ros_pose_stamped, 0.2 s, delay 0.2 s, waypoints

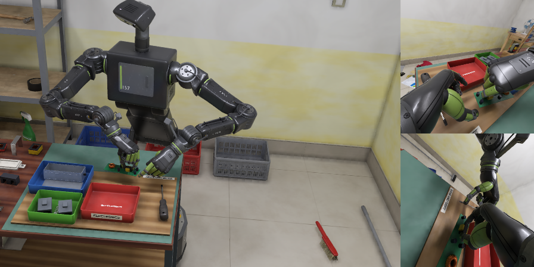R 479 105 87, 19 2 -98, 5 100 3, 11, tips 16 29 124, 16 65 125, 7 45 63, -10 43 56, -22 42 51. L 488 176 97, -3 -71 -71, -100 5 0, 44, tips 15 -6 124, 15 -87 125, 6 -43 74, -10 -40 66, -21 -39 59. Base. Camera 1926 640 1165, -85 -15 -51, -22 97 7
right_pose: {position: {x: 0.4791, y: 0.1046, z: 0.0873}, orientation: {x: 0.027, y: 0.995, z: 0.014, w: 0.096}}
right_gripper: {position: 0.0110}
right_thumb: {thumb_x: 0.0159, thumb_y: 0.0291, thumb_z: 0.1240}
right_index: {index_x: 0.0161, index_y: 0.0653, index_z: 0.1251}
right_middle: {middle_x: 0.0067, middle_y: 0.0449, middle_z: 0.0630}
right_ring: {ring_x: -0.0099, ring_y: 0.0431, ring_z: 0.0557}
right_little: {little_x: -0.0217, little_y: 0.0415, little_z: 0.0508}
left_pose: {position: {x: 0.4878, y: 0.1756, z: 0.0965}, orientation: {x: 0.635, y: -0.671, z: 0.265, w: 0.276}}
left_gripper: {position: 0.0440}
left_thumb: {thumb_x: 0.0150, thumb_y: -0.0061, thumb_z: 0.1243}
left_index: {index_x: 0.0150, index_y: -0.0872, index_z: 0.1253}
left_middle: {middle_x: 0.0057, middle_y: -0.0431, middle_z: 0.0736}
left_ring: {ring_x: -0.0095, ring_y: -0.0404, ring_z: 0.0660}
left_little: {little_x: -0.0212, little_y: -0.0391, little_z: 0.0593}
base: {forward: 0.0000, left: 0.0000, turn_left: 0.000}

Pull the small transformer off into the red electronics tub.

right_pose: {position: {x: 0.4770, y: 0.1070, z: 0.0453}, orientation: {x: 0.035, y: 0.995, z: 0.015, w: 0.097}}
right_gripper: {position: 0.0000}
right_thumb: {thumb_x: 0.0194, thumb_y: 0.0632, thumb_z: 0.1090}
right_index: {index_x: 0.0212, index_y: 0.0321, index_z: 0.1094}
right_middle: {middle_x: 0.0067, middle_y: 0.0450, middle_z: 0.0629}
right_ring: {ring_x: -0.0101, ring_y: 0.0433, ring_z: 0.0555}
right_little: {little_x: -0.0214, little_y: 0.0415, little_z: 0.0508}
left_pose: {position: {x: 0.4874, y: 0.1737, z: 0.0954}, orientation: {x: 0.635, y: -0.672, z: 0.263, w: 0.277}}
left_gripper: {position: 0.0443}
left_thumb: {thumb_x: 0.0150, thumb_y: -0.0064, thumb_z: 0.1243}
left_index: {index_x: 0.0150, index_y: -0.0871, index_z: 0.1253}
left_middle: {middle_x: 0.0057, middle_y: -0.0432, middle_z: 0.0732}
left_little: {little_x: -0.0209, little_y: -0.0389, little_z: 0.0587}
base: {forward: -0.0002, left: 0.0002, turn_left: 0.000}
